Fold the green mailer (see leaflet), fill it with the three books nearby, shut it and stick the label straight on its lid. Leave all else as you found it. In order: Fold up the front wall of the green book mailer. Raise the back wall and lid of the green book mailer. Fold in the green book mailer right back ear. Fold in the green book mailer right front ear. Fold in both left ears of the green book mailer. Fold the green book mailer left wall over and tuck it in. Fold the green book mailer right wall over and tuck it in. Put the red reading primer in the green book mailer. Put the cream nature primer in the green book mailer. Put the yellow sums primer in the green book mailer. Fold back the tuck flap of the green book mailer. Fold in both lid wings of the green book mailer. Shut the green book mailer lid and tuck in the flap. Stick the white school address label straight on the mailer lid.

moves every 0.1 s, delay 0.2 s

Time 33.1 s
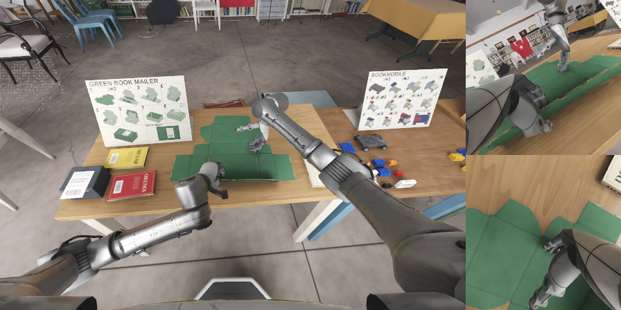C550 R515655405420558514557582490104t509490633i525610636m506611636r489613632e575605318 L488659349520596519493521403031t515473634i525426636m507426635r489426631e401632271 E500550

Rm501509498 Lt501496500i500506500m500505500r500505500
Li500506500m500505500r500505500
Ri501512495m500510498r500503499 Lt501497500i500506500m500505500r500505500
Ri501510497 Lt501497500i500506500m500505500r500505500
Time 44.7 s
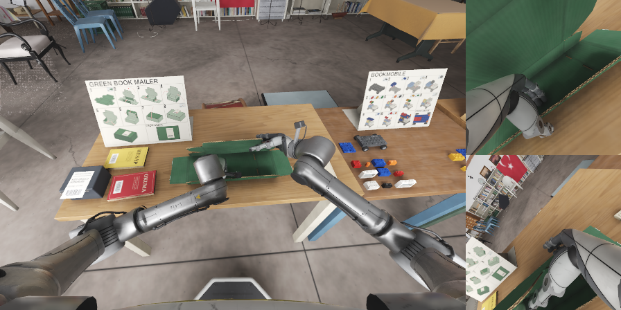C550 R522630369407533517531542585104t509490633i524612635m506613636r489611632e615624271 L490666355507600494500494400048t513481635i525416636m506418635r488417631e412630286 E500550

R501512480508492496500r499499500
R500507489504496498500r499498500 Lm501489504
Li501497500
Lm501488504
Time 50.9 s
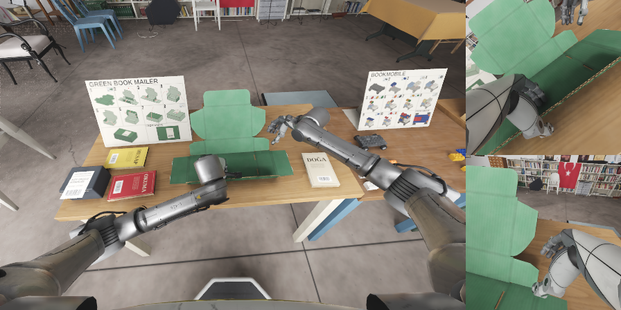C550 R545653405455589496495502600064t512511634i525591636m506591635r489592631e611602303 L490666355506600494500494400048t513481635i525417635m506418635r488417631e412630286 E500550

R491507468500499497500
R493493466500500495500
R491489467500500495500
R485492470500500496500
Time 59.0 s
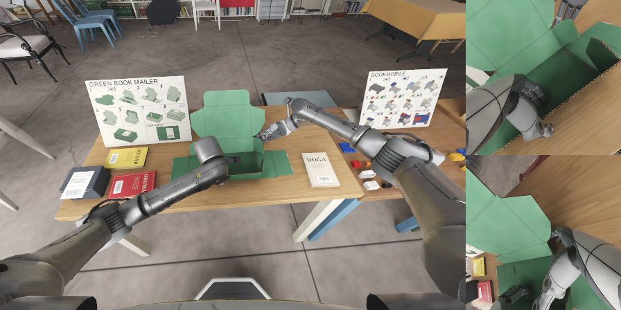C550 R521647394412527460496578562104t506461615i525642612m506643612r489643609e600589318 L490664357510592462500462407047t513482634i525418635m507420635r488417631e417624296 E500550

R496503482515500502500 L499505503480500498500i499498501m501476503
R500503479518500502500 L500506500487500498500m501475503
R501504480518500502500 Lt500498500i500497500m501475503
R500506482518500502500e519510479 Li500497500m501475503
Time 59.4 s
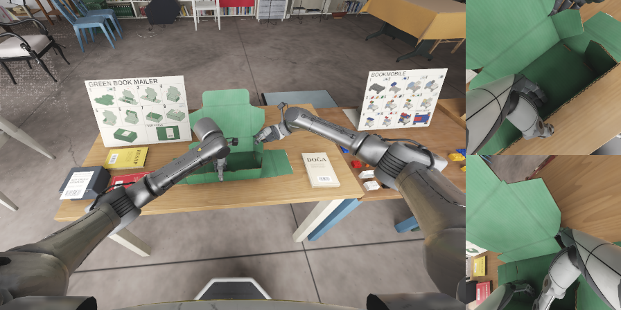C550 R518648389412532465495568573104t506461615i524643611m506643612r489643609e608592311 L490662358511581443499443418048t513483635i525419636m506420635r488417631e422620303 E500550

R500509484518500502500e515512480 L499508496497500499500m501474503
R500510485518500503500i501499501e512515479 L499508497t500497499
R501510485517500503500
R500509488514500502500 Lm502474502
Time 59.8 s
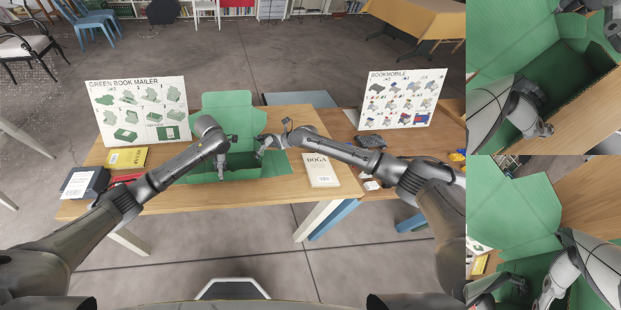C550 R519652382411538474494546589104t506461615i525643611m506643612r489643609e616597302 L490662359511581442499442419048t513482635i524417636m506419635r488417631e422619303 E500550

R499509492511500501500 Lm502473502
R499509494509500501500 Li501498500
R499508496508500501500
R499506497505500501500 Lm502473502
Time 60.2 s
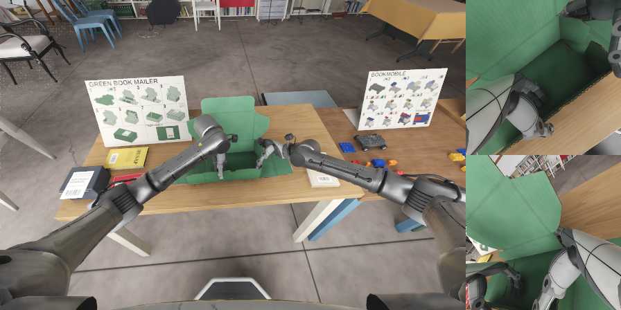C550 R519655379410541482493527596104t506461615i526643611m506643612r489643608e618603296 L490662359511581442499442419047t513481634i525417636m506419635r488417631e422619303 E500550

R499505498 Li500498500
Ri501498502 Lm501473502
hold
L500507497t500501500i500497500m501471501r500498500
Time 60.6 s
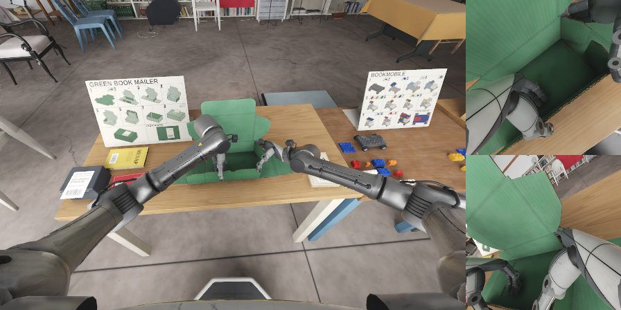C550 R519656378410541484493523597104t506460614i525643611m506643612r489643609e618604295 L490662359511581442499442419047t513481634i525417635m507418635r488417631e422619304 E500550

R499505499503500500500 L499497497t499505500i500492500m501466500r500494500
R499506498i500499501 L499485498t498510500i500488500m501462498r500491500
L500471500t498512500i500490500m501462496r500489500e496488511
L499461500t498512500i500492500m500472494r500489500e487476518
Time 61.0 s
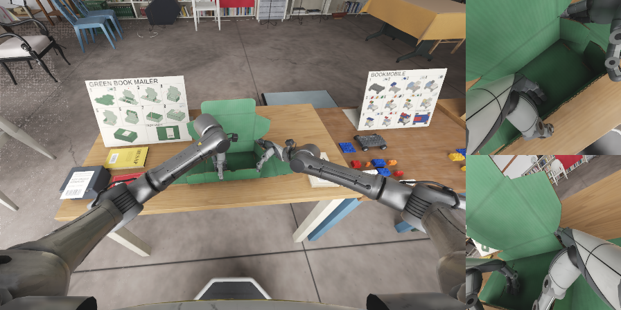C550 R519656378410541484493523597104t506460614i525642612m506643612r489643609e618604294 L490659358511580441499441419065t513485634i525409635m507399636r488411631e422619304 E500550

L495458500503500499500i500495500m499503500r500492500e479474517
R498505497i499499500 L491463500508499499500m499521503e478482508
L488477501512497499500m499524504
L485490502515496498500m500515501
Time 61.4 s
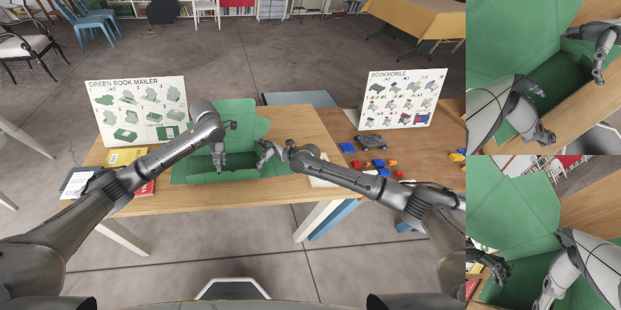C550 R519656378410541484493523597104t506460614i525642612m506643612r489643609e618604294 L488643358513583446499446416088t511497634i525401635m507385634r488400631e415611309 E500550

L484498501517496498500m500506500
L484499501517496499500
L484499501517496499500
L484500501517497498500
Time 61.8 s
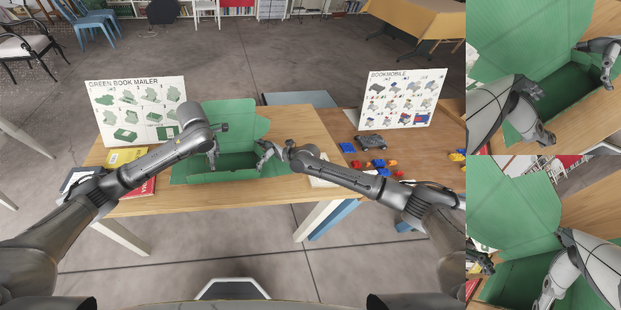C550 R519656378410541484493523597104t506460614i525642612m506643612r489643609e618604294 L481641360517594471504470405081t511497634i525401635m506400635r488400631e406613302 E500550

Ri500500501 L484500501517497498500
L484500501517496499500
L485500501518496499500
Rt500501501 L485501501518496498500
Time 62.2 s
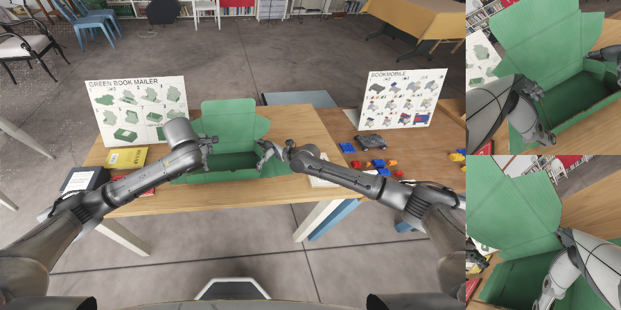C550 R519656378410541484493523597104t506460614i525643611m506643612r489643609e618604294 L476641362520598494508492401081t511497634i525400635m506400635r488400631e398618292 E500550

L484501501518496498500e486510472
Ri500498501 L482502500516496499500e485508472
L474504500510497498500e479502473
L467507498505499497500
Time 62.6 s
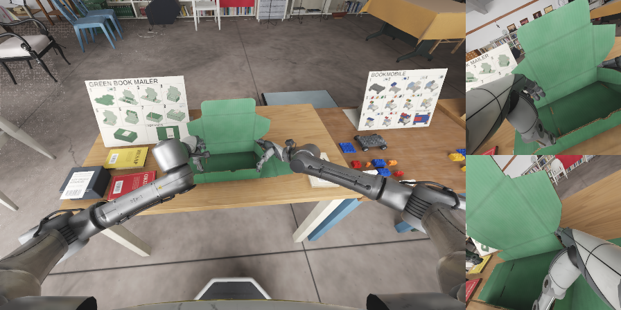C550 R519656378410541484493523597104t506460614i525643612m506643612r489643609e618604294 L468641363521595521515518403081t511497634i525400635m506400635r488400631e391622280 E500550

L472512490503500498500
L485518482503499500500
Ri501499501 L498525486504498501500
L504527496505498501500
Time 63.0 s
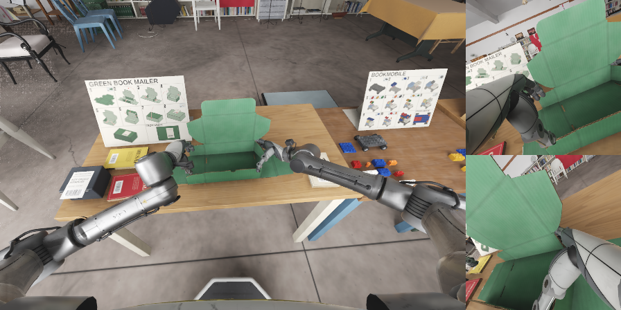C550 R519656378410541484493523597104t506460614i525642612m506643612r489643609e619604294 L458645360523594526516522404081t511497634i525400635m506400635r488400631e383622268 E500550

L502518509507493501500
L499505519508489501500e523515502
L502499525508488501500e526512511
L509498527508491501500e528511516
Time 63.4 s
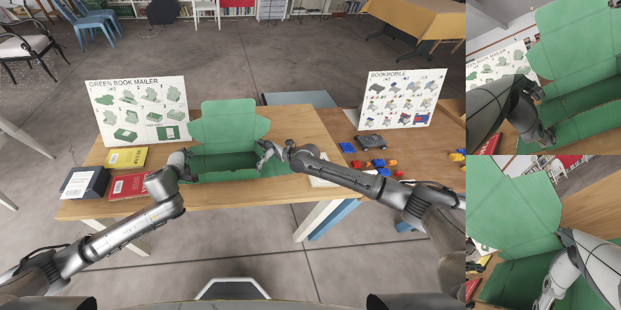C550 R519656378410541484493523597104t506460614i525642612m506643612r489643609e618604294 L459652365518591538526533409082t511499634i525400635m506400635r488400631e390629263 E500550

L520499521506496499500e527510515
L528499512504500497500e523508513
L531499506501504496500e518504512
L528500502498506497500t500499500e513501512
